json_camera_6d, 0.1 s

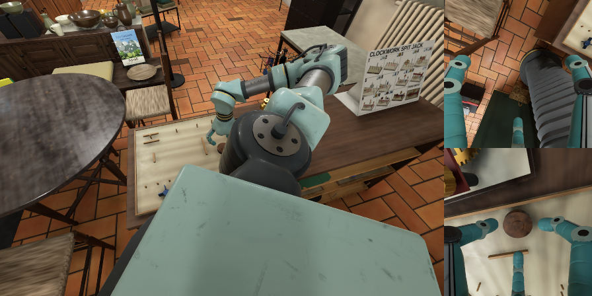R 8 -24 762, 0 60 80, -43 72 -54, 66, tips 0 -41 143, 36 21 143, -35 21 143. L -458 150 235, 0 60 80, 33 -76 57, 142, tips 0 82 147, 71 -41 147, -71 -41 147. Base. Head -71 53. Camera 654, 0 -60 -80
{"right": {"position": [0.008, -0.024, 0.762], "rotation": [0.902, 0.347, -0.255, -0.431, 0.723, -0.540], "gripper": 0.066, "thumb": [0.000, -0.041, 0.143], "index": [0.036, 0.021, 0.143], "middle": [-0.035, 0.021, 0.143]}, "left": {"position": [-0.458, 0.150, 0.235], "rotation": [-0.946, -0.260, 0.194, 0.325, -0.755, 0.569], "gripper": 0.142, "thumb": [0.000, 0.082, 0.147], "index": [0.071, -0.041, 0.147], "middle": [-0.071, -0.041, 0.147]}, "base": [0.000, 0.000, 0.000], "head": [-1.239, 0.925]}

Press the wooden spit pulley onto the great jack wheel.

{"right": {"position": [0.008, -0.024, 0.762], "rotation": [0.901, 0.349, -0.255, -0.433, 0.722, -0.539], "gripper": 0.068, "thumb": [0.000, -0.044, 0.144], "index": [0.038, 0.022, 0.144], "middle": [-0.038, 0.022, 0.144]}, "left": {"position": [-0.458, 0.150, 0.236], "rotation": [-0.946, -0.261, 0.194, 0.325, -0.756, 0.568], "gripper": 0.142, "thumb": [0.000, 0.082, 0.147], "index": [0.071, -0.041, 0.147], "middle": [-0.071, -0.041, 0.147]}, "base": [0.000, 0.000, 0.000], "head": [-1.239, 0.925]}
